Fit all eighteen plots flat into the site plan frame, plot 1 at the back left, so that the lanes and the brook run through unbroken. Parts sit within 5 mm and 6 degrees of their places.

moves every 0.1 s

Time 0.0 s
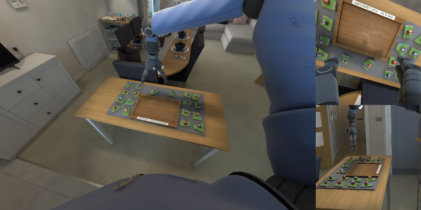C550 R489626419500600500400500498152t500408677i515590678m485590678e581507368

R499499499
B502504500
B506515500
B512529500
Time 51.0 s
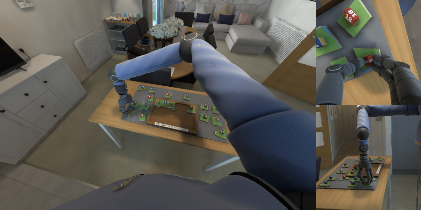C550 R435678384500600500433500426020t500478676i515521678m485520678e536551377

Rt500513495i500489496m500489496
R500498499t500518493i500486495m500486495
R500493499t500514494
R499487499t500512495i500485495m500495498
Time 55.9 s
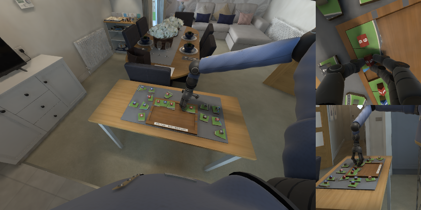C550 R554676399499600501440500420015t500480676i515520678m485515677e637537350

hold
R500498499t500501500i500498500m500499500
Rt500500499i500501500m500500499
R499497499t500498500i500502500m500502500
Rt500497500i500503500m500504500
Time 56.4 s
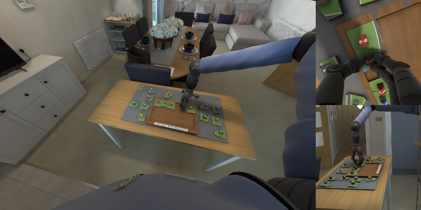C550 R554676399499600501440500420017t500479676i515522679m485515677e637537350

R499497499t500495499i500504499m500505500
R499497499t500493500i500507500m500510501
R497493500500498500500i500504500m500509501
R494488501500494500500m500507501
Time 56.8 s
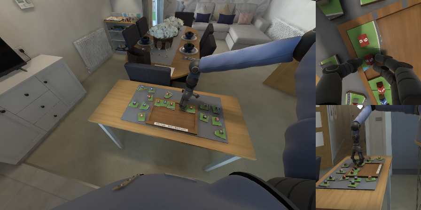C550 R553674399499600501442500419031t500473676i515527678m485524678e637537350

R486483504500485500500m500504500e487486507
R478480507500475500500t500499500e481484511
R472483509500468499500e475486515
R470489510500465499500e473489516
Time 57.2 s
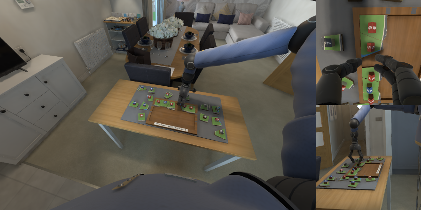C550 R544668402499600500476500403033t500471676i515527678m485527678e630530354

R468494510500463500500e469491517
R468497510500463500500e470493516
R469498510500463500500e468493516
R469498510500463500500e467492515
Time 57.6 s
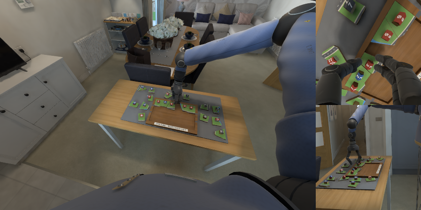C550 R531667407499600499530499404033t500471676i515527678m485527678e616526361

R469498510501463500500e466492514
R468499509501464500500e466493513
R468498510500464501500e465493512
R469499510500463500500
